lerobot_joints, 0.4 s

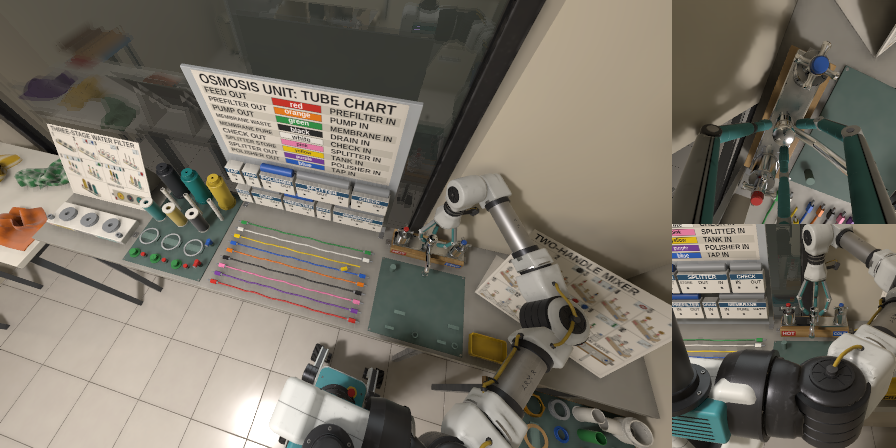R joints 91 33 -79 71 -96 97 39, 649 -143 96, 2 0 -100, -100 2 -2, 42, tips 0 -27 199, 24 14 200, -24 14 200. Torso joints 311. Base. Camera 99 17 974, 47 19 -86, 36 -93 -1
{"j1.pos": 91.2, "j2.pos": 32.7, "j3.pos": -79.2, "j4.pos": 71.3, "j5.pos": -96.3, "j6.pos": 96.9, "j7.pos": 39.0, "grip.pos": 24, "thumb_x.pos": 0.0, "thumb_y.pos": -27.3, "thumb_z.pos": 199.2, "index_x.pos": 23.8, "index_y.pos": 13.5, "index_z.pos": 199.6, "middle_x.pos": -24.1, "middle_y.pos": 13.9, "middle_z.pos": 199.8, "t1.pos": 311.0, "forward.pos": 0.0, "left.pos": 0.0, "turn_left.pos": 0.0}

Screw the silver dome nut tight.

{"j1.pos": 91.2, "j2.pos": 33.0, "j3.pos": -79.2, "j4.pos": 71.7, "j5.pos": -96.4, "j6.pos": 96.5, "j7.pos": 34.2, "grip.pos": 18, "thumb_x.pos": 0.0, "thumb_y.pos": -19.8, "thumb_z.pos": 199.7, "index_x.pos": 16.3, "index_y.pos": 9.5, "index_z.pos": 199.6, "middle_x.pos": -16.6, "middle_y.pos": 9.4, "middle_z.pos": 199.8, "t1.pos": 311.0, "forward.pos": 0.0, "left.pos": 0.0, "turn_left.pos": 0.0}
